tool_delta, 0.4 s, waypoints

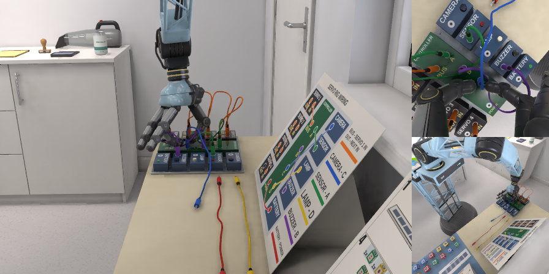R -63 423 1155, 9 97 -21, -82 -4 -57, 17, tips 0 -21 158, 30 125 157, 0 19 160, -30 124 157. Base. Camera 463, -1 33 94, 100 2 0

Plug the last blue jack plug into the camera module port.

R517503437500499500498t500501500i500500500m500498500r500500499
